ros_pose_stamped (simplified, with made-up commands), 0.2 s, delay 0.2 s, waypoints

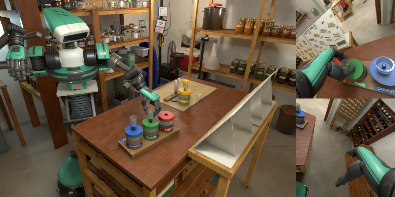R 377 -210 357, 0 0 -100, 100 0 0, 96, tips 15 -12 123, 21 106 124, 4 106 125, -13 107 122, -28 104 102. L 626 360 170, 4 -1 -100, -63 -78 -2, 24, tips 15 -28 124, 26 -70 126, 6 -66 124, -10 -43 56, -22 -42 51. Base. Camera 1440 76 686, -85 28 -45, 31 95 0
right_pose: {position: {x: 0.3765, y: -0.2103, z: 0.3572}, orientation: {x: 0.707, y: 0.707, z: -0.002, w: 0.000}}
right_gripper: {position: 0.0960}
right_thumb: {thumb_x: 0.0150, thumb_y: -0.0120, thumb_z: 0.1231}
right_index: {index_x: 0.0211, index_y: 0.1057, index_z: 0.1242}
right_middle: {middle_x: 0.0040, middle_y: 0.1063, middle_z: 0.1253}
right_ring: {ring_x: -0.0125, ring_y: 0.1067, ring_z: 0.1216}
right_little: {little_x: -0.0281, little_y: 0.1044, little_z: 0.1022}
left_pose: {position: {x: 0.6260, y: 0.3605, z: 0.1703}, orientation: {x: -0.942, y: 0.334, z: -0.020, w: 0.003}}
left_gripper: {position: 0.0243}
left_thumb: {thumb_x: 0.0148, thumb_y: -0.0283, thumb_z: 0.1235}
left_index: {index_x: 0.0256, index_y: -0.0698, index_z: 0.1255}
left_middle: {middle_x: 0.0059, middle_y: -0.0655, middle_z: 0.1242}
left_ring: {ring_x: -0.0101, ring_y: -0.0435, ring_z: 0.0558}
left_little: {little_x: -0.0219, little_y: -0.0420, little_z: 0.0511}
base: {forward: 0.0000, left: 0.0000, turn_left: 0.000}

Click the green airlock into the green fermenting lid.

right_pose: {position: {x: 0.3754, y: -0.2110, z: 0.3576}, orientation: {x: 0.707, y: 0.707, z: 0.000, w: 0.000}}
left_pose: {position: {x: 0.6256, y: 0.3597, z: 0.1756}, orientation: {x: -0.944, y: 0.330, z: -0.024, w: 0.005}}
left_gripper: {position: 0.0092}
left_thumb: {thumb_x: 0.0206, thumb_y: -0.0672, thumb_z: 0.1049}
left_index: {index_x: 0.0209, index_y: -0.0459, index_z: 0.1172}
left_middle: {middle_x: 0.0054, middle_y: -0.0474, middle_z: 0.1158}
left_ring: {ring_x: -0.0102, ring_y: -0.0437, ring_z: 0.0555}
left_little: {little_x: -0.0213, little_y: -0.0412, little_z: 0.0514}
base: {forward: 0.0001, left: -0.0001, turn_left: 0.000}
